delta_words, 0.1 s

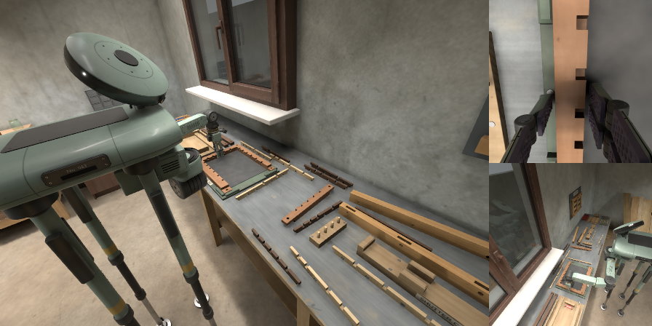R -244 645 1215, 0 100 1, 55 1 -84, 42. Base. Camera 672, -6 52 85, 99 12 0

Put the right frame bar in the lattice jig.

R up 20 near 1
